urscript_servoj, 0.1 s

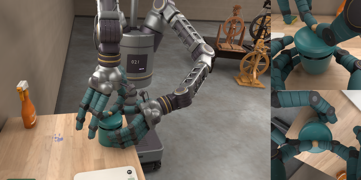R joints -6 53 -20 81 -6 45 50, 786 -275 130, 0 0 -100, 61 -79 0, 14, tips 0 -24 208, 37 124 232, 0 18 210, -37 124 232. L joints 34 109 72 69 -48 41 8, 786 -260 63, 7 -94 -34, -100 -7 0, 98, tips 0 64 232, 37 -80 234, 0 -62 234, -37 -63 235. Torso joints 243. Camera 1490 -361 622, -86 24 -46, 23 97 7
servoj([-0.1008, 0.9283, -0.3445, 1.4170, -0.1007, 0.7880, 0.8808]) # right
rq_move(238) # right
set_thumb([0.000, -0.024, 0.208]) # right
set_index([0.037, 0.124, 0.232]) # right
set_middle([0.000, 0.018, 0.210]) # right
set_ring([-0.037, 0.124, 0.232]) # right
servoj([0.5953, 1.9079, 1.2550, 1.1995, -0.8360, 0.7140, 0.1468]) # left
rq_move(130) # left
set_thumb([0.000, 0.064, 0.232]) # left
set_index([0.037, -0.080, 0.234]) # left
set_middle([0.000, -0.062, 0.234]) # left
set_ring([-0.037, -0.063, 0.235]) # left
set_torso([0.243])

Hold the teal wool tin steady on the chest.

servoj([-0.1010, 0.9282, -0.3444, 1.4187, -0.1004, 0.7864, 0.8812]) # right
rq_move(255) # right
set_thumb([0.000, -0.015, 0.203]) # right
set_index([0.037, 0.125, 0.232]) # right
set_middle([0.000, 0.002, 0.202]) # right
set_ring([-0.037, 0.125, 0.232]) # right
servoj([0.5950, 1.9083, 1.2555, 1.1984, -0.8348, 0.7153, 0.1475]) # left
rq_move(149) # left
set_thumb([0.000, 0.054, 0.231]) # left
set_middle([0.000, -0.055, 0.234]) # left
set_ring([-0.037, -0.057, 0.234]) # left
